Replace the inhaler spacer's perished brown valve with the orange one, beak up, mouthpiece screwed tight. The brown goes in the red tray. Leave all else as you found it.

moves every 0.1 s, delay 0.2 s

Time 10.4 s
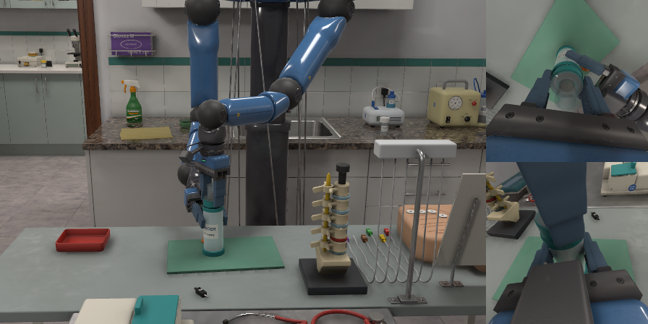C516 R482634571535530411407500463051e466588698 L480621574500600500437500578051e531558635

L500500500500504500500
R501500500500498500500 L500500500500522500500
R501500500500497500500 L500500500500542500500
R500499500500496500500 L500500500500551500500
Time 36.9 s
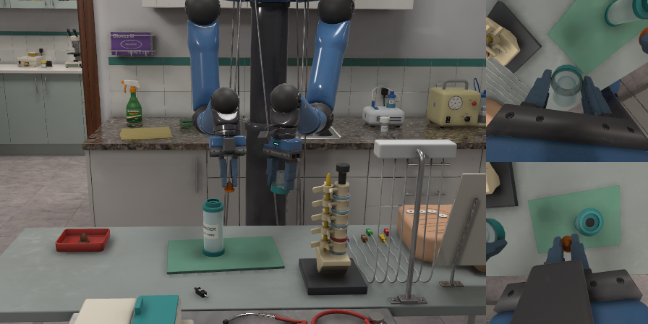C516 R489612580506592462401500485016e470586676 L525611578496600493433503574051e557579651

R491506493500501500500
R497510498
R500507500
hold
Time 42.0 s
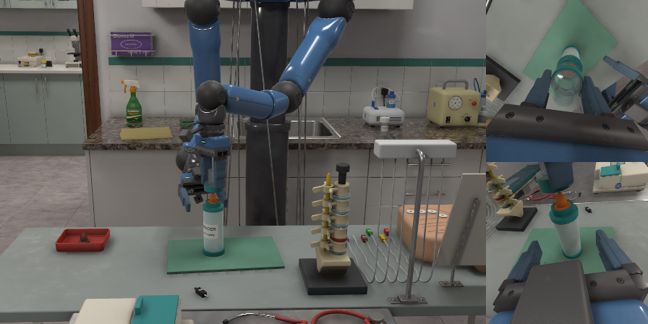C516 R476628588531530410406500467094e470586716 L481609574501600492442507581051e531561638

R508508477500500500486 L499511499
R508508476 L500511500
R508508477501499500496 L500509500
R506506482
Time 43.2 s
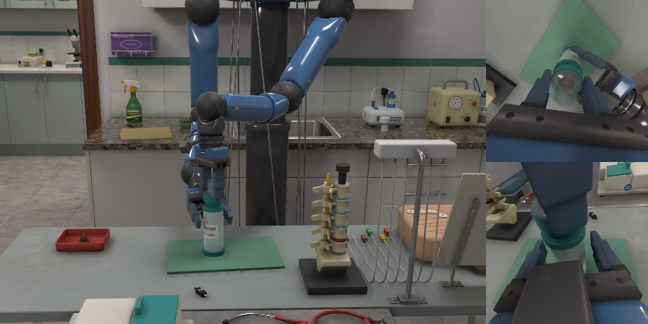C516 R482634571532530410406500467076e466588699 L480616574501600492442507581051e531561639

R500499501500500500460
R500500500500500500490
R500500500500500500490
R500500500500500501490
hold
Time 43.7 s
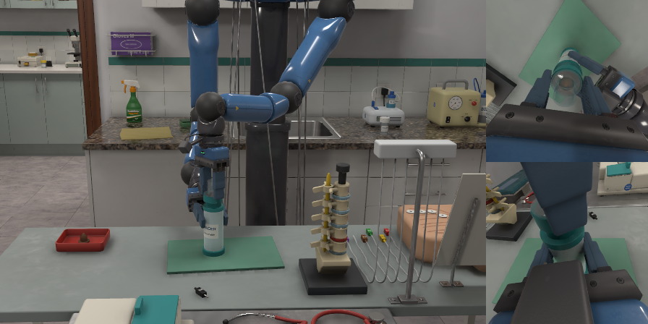C516 R482634571532530410406500467051e466588699 L480616574501600492442507581051e531561639

hold
hold
hold
hold
R500500500500500500500
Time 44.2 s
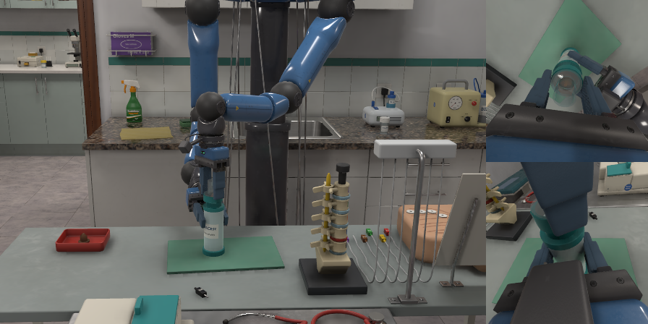C516 R482634571532530410406500466051e466588699 L480616574501600492442507581051e531561639

hold
L501500500
hold
L501501500
L501503500
L500504500
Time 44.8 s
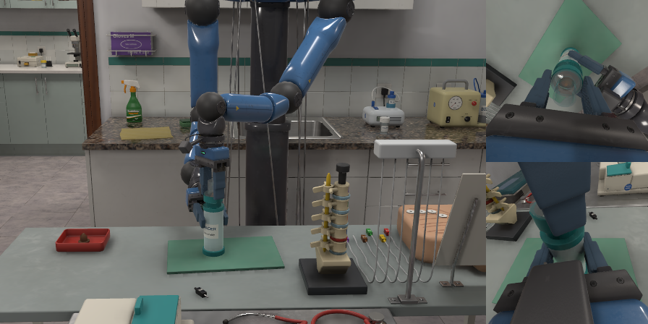C516 R482634571532530410406500466051e466588699 L480616574501600492442507581051e532561639

L500504500
hold
hold
hold
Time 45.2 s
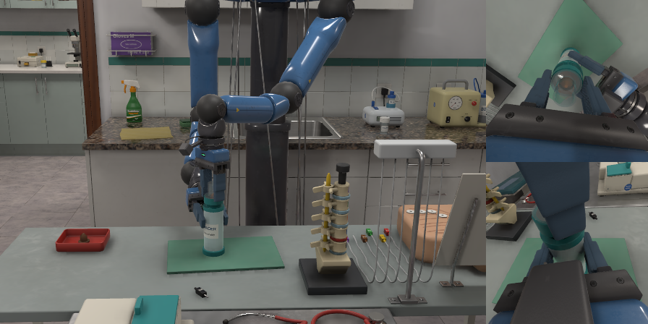C516 R482634571532530410406500466051e466588699 L480618574501600492442507581051e532561639

L500501500
L500502500500500500511
hold
L500501500
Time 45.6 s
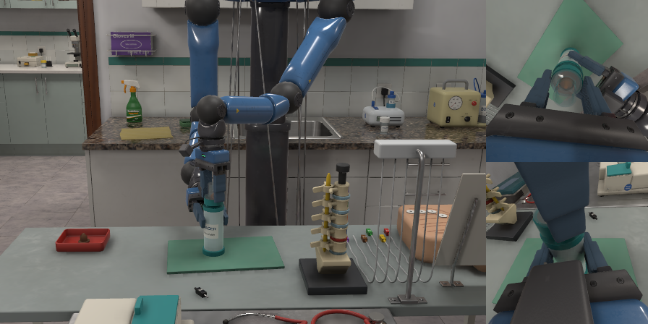C516 R482634571532530410406500467051e466588699 L480618574501600492442507581051e532562639

hold
L500500501501499500500
L501502501504494501500
L501503500507490502500
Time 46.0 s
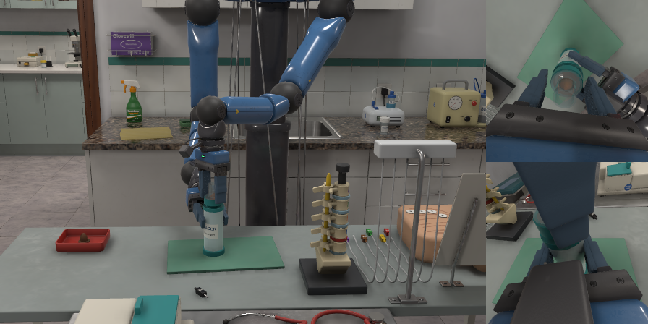C516 R482634571532530410406500466051e466588699 L480619574501600492442507581062e532561639

L501502500506493501500
hold
L500500501500499500500
L500500501500499500460
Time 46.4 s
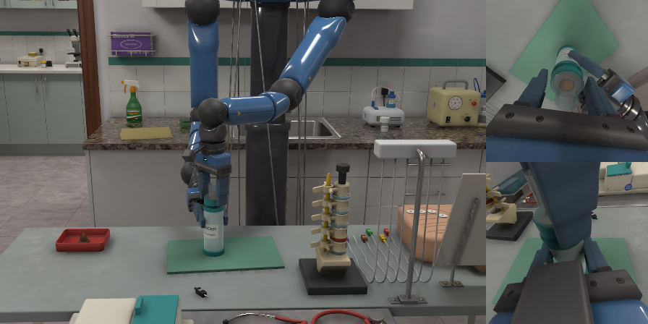C516 R482634571532530410406500466051e466588699 L481620574500600500434500576062e531559636

L500500500500500500460
L500500500500500500460
L500500500500500500460
L500500500500500500490
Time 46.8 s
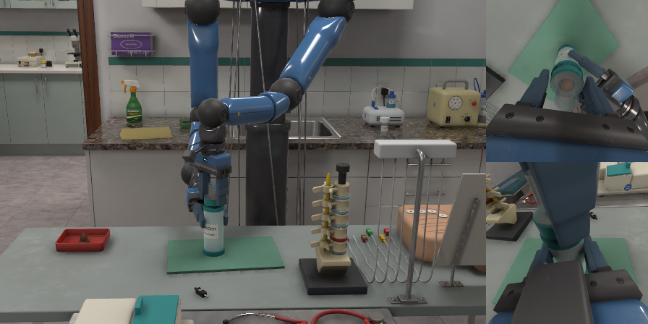C516 R482634571532530410406500467051e466588699 L481620574500600500434500575052e531559636

L500500500500500500490
L500500500500504500490
R500500500500498500500 L500500500500522500500
R500500500500496500500 L500500500500542501500
R500500501500496500500 L500500500500551501500
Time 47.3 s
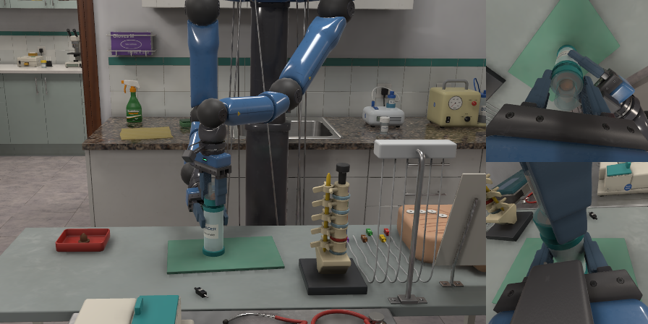C516 R482634571532530410406500467051e466588699 L481620574500600500436500576050e531558636

R500500501500496500500 L500500501500552500500
R500500502500495500500 L500500501500553500500
R500500502500495500500 L500500501501553500500
R500500501500495501500 L500500500501552500500
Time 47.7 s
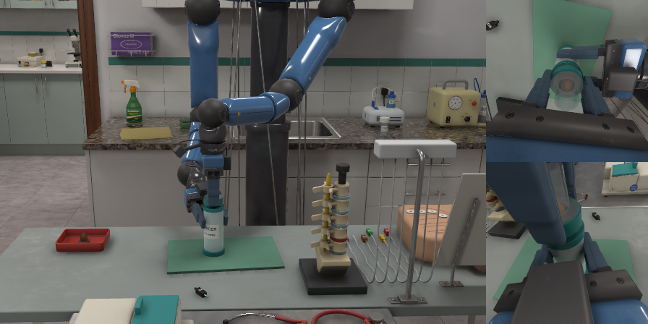C516 R482634571537530412408500461051e466588697 L481620574500600499500501600050e531559636

R501500501500495501500 L501500500501552500500
R501500501500495501500 L501500500500553500500
R501500502499495500500 L501500500500552499500
R501500502500496500500 L500500500500552499500
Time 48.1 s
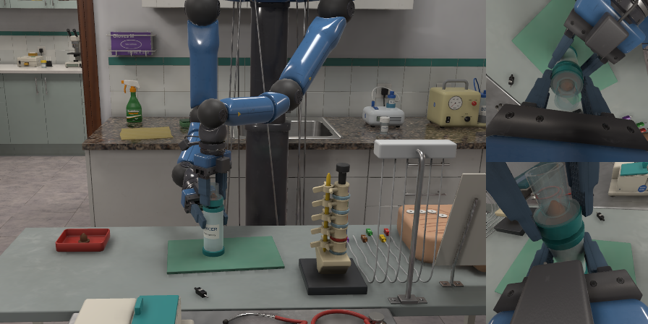C516 R482634571544530415411500454051e466588695 L480620574499600500571501570050e531559636

R501500502500496500500 L500500500500552499500
R501500502500495501500 L500500500500553500500
R501499502500494501500 L500500499500553500500
R501500501500495501500 L500500499500553500500
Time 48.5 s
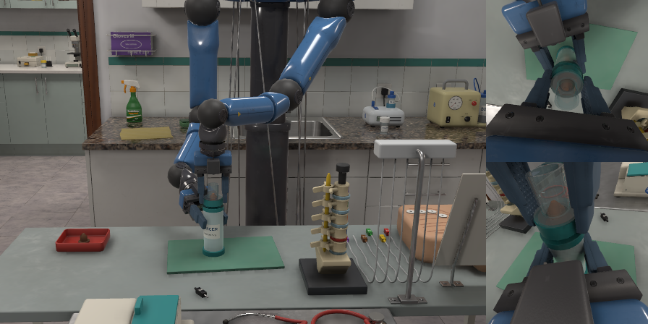C516 R482634571549529418414501449051e466588693 L480620574500600500600500499050e531559636

R501500501499495501500 L500500499500553500500
R501500502499495500500 L500500500500552500500
R501500502500495500500 L499500500500552500500
R501500502500495500500 L499500500500553500500
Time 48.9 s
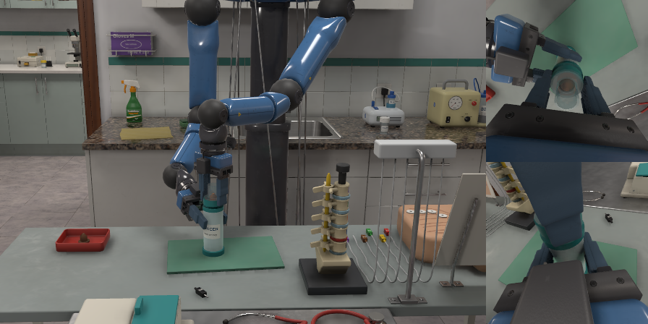C516 R482634571555530422418500443051e465588691 L481620574500600500569500427050e531559636

R501499502500495501500 L499500500500553501500
R501499502500495501500 L499500500500552501500
R501499501500495500500 L499500500500552500500
R501500501499495500500 L499500500500553500500
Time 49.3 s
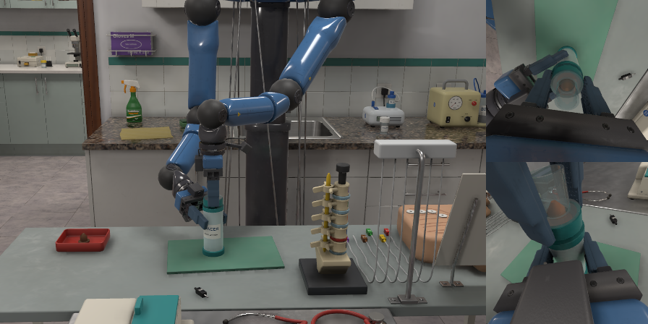C516 R482634572560530426422500437051e465588688 L481620574500600500497500400050e531559636

R501499501499495500500 L500500500500553500500
R502499501499495500500 L500500500500552500500
R502499501500495501500 L500500500501552500500
R501499500500495501500 L500500500501553500500
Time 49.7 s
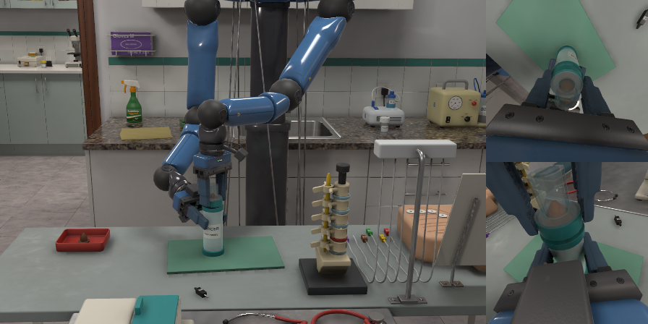C516 R482634572565529430427501432051e463588685 L480621574500600499426500432050e531559636

R501500500499495501500 L500500500500553500500
R501500500499495500500 L500500500500552500500
R501499500499496500500 L500500500500549500514
L500500500500530500500
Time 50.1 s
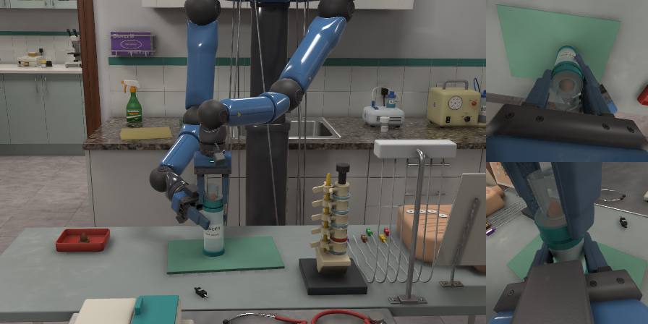C516 R483634572570530435432501427051e462587682 L480621574500600500400500505050e531559636

R500499500500499501500 L500500500500511500500
hold
hold
L500499501
